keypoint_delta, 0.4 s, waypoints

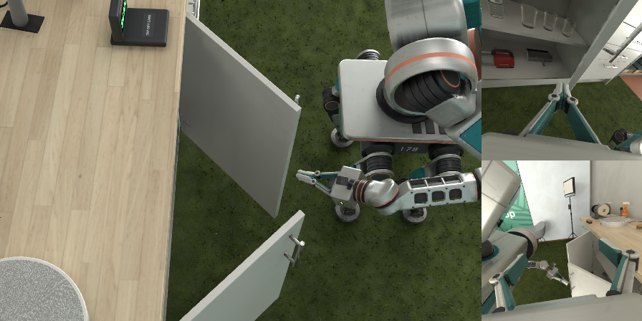R 204 1048 1174, 1 7 -100, -100 -8 -1, 144. L 234 1588 795, -77 44 45, 43 -15 89, 0. Camera 2196, 3 88 47, 100 -3 0

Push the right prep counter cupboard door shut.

R500500500505500500496499500 L526495565517504519510508513
